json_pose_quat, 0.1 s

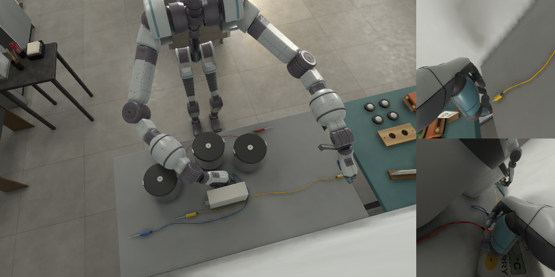R 871 -57 35, 33 16 -93, 3 98 18, 1, tips 25 43 134, 27 73 135, 9 56 79. L 968 579 68, 5 32 -95, -100 -1 -6, 11, tips 24 -36 133, 26 -81 135, 9 -54 93. Base. Camera 1167 -157 1305, -43 6 -90, 24 97 -5
{"right": {"position": [0.871, -0.057, 0.035], "rotation": [0.167, 0.029, 0.982, 0.085], "gripper": 0.001, "thumb": [0.025, 0.043, 0.134], "index": [0.027, 0.073, 0.135], "middle": [0.009, 0.056, 0.079]}, "left": {"position": [0.968, 0.579, 0.068], "rotation": [0.136, -0.704, 0.691, 0.095], "gripper": 0.011, "thumb": [0.024, -0.036, 0.133], "index": [0.026, -0.081, 0.135], "middle": [0.009, -0.054, 0.093]}, "base": [0.000, 0.000, 0.000]}

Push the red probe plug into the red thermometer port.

{"right": {"position": [0.870, -0.056, 0.032], "rotation": [0.232, 0.027, 0.968, 0.087], "gripper": 0.004, "thumb": [0.025, 0.039, 0.134], "index": [0.027, 0.076, 0.135]}, "left": {"position": [0.967, 0.579, 0.069], "middle": [0.009, -0.054, 0.092]}}
